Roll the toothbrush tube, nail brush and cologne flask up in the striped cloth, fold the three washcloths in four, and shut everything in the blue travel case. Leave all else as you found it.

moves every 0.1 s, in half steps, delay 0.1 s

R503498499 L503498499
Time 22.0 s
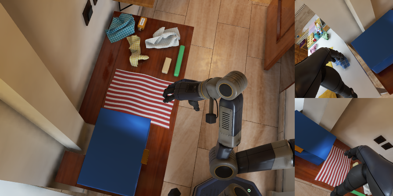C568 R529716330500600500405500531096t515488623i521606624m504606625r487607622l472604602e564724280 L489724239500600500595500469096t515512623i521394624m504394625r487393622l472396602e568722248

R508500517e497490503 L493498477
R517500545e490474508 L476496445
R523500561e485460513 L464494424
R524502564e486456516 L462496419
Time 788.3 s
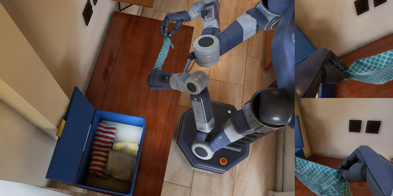C568 R520747424459573445409470528000t514542625i521551626m505553626r488547622l473549609e553702376 L507747370486594530597520483000t513459625i521449626m504452626r488453622l472451609e560764303

hold
hold
hold
hold
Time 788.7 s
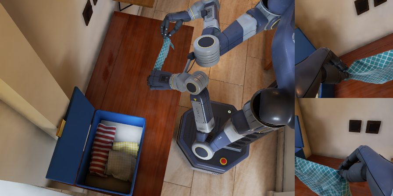C568 R520747424459573445409470528000t514542625i521551626m505553626r488547622l473549609e553702376 L507747370486594530597520483000t513459625i521449626m504452626r488453622l472451609e560764303

hold
hold
hold
hold
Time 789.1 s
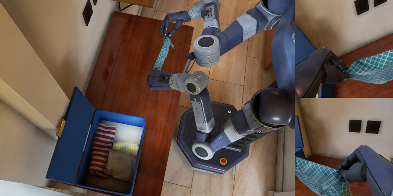C568 R520747424459573445409470528000t514542625i521551626m505553626r488547622l473549609e553702376 L507747370486594530597520483000t513459625i521449626m504452626r488453622l472451609e560764303

hold
hold
hold
R504500502e510540492
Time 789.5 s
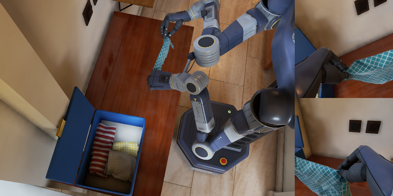C568 R520747424459573445409470528000t514542625i521551626m505553626r488547622l473549609e553702376 L507747370486594530597520483000t513459625i521449626m504452626r488453622l472451609e560764303

Re523578484
Re530588487
Re534586493
Re537582497
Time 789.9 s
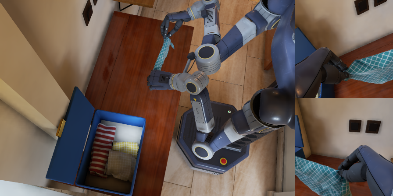C568 R520747425460573445409470528000t514542625i521551626m505553626r488547622l473549609e557715374 L507748370486594530597520483000t513459625i521449626m504452626r488453622l472451609e560764303

R502500501e540582505
Re542582510
Re545578516
R504500502e547574521
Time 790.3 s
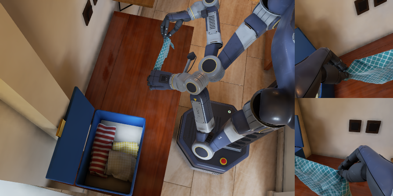C568 R520747424460573445409470528000t514542625i521551626m505553626r488547622l473549609e566733374 L507747370486594530597520483000t513459625i521449626m504452626r488453622l472451609e560764303

Re549572527
Re551570532
Re555566538
Re557560544
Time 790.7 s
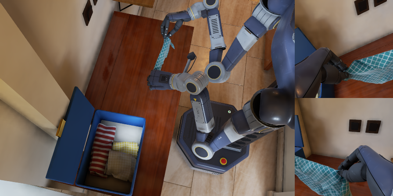C568 R520747424460573445409470527000t514542625i521551626m505553626r488547622l473549609e577750380 L507748370486594530597520483000t513459625i521449626m504452626r488453622l472451609e560764303

Re556556550
R501498503e555550553
Re556544556
Re555538558
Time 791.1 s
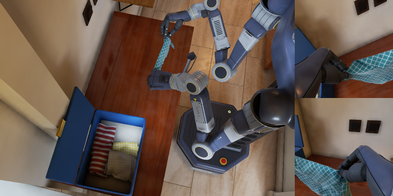C568 R520747424460573445408470527000t514542625i521551626m505553626r488547622l473549609e589763391 L507747370486594530597520483000t513459625i521449626m504452626r488453622l472451609e560764303

Re550530555
Re543522550
Re537516545
hold
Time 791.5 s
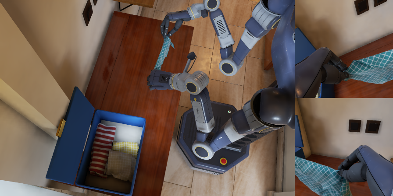C568 R520747425460573445408470527000t514542625i521551626m505553626r488547622l473549609e601769403 L507747370486594530597520483000t513459625i521449626m504452626r488453622l472451609e560764303

Re510504511
hold
hold
hold
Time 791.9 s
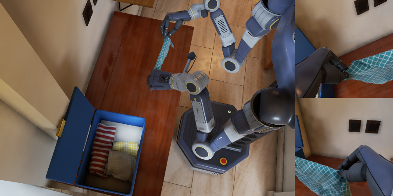C568 R520747425460573445409470527000t514542625i521551626m505553626r488547622l473549609e604771407 L507747370486594530597520483000t513459625i521449626m504452626r488453622l472451609e560764303

hold
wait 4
R507518499501500498500 L507518499
R512538497503498497500 L512538497
R514544498504498495500 L514544498
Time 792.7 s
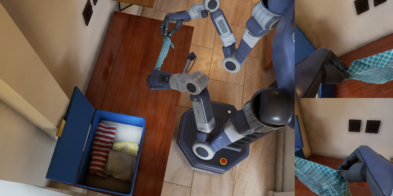C568 R520748424460573445408471527000t514542625i521551626m505553626r488547622l473549609e606771408 L508749370486594530597520483000t513459625i521449626m504452626r488453622l472451609e562765303

R514542498504498495500 L517542497497500501500
R520538494506494496500 L522538495498504499500
R529534494507492494500 L527534493499508497500
R532532493506490492500 L532532493500510496500
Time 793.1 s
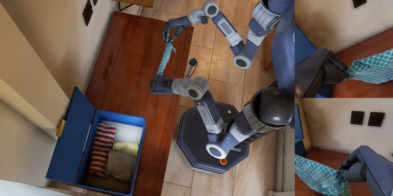C568 R524758424464577447407473523000t514542625i521551626m505553626r488547622l473549609e621772415 L511759369487595529596519482000t513459625i521449626m504452626r488453622l472451609e578770305

R533530491506490492500 L535532492498510495500
R533532491508490493500 L535532492497510497500
R535532492508490493500 L533532491499510497500
R535530492505490494500 L533532491500510496500
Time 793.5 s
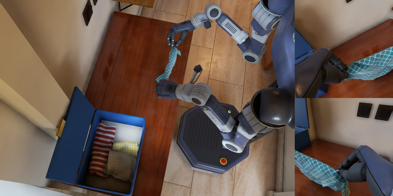C568 R531766422473581449404478515000t514542625i521551626m505553626r488547622l473549609e631771421 L518766367492595529595516474000t513459625i521449626m504451626r488453622l472451609e597772313

R532530493505492494500 L535532492498510495500
R533530491508492493500e542484528 L535532492497512497500
R534528489508490493500e540482527 L535530492498512495500e552482530
R535528490508490493500 L535528492496512494500e543482526
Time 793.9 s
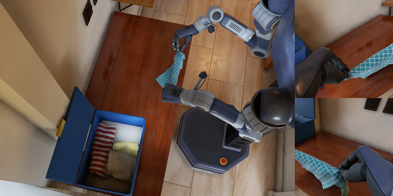C568 R538773420481585451402483508000t514542625i521552626m505553626r488547622l473549609e641767427 L526774366497596528593513466000t513459625i521449626m504451626r488453622l472451609e614769322

R535526492508492493500 L535528492496514494500
R535526490508492493500 L535528490496514494500
R534528489508492493500 L535528490496514494500e531486499
R534528489508490493500 L536528492498512495500e526488486
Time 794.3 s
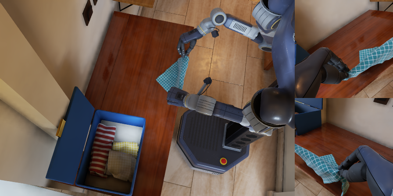C568 R546779418490589455401488500000t514542624i521552626m505553626r488547622l473549609e650763431 L534780364505597526590507457000t513459625i521449626m504451626r488453622l472451609e623765327

R533526491506490492500 L535528492498512495500e523490482
R527522493506494496500 L527522493498510495500e519492487
R523518493505496498500 L520518494499506497500e520490489
R520516494504496500500 L520518494500504500500
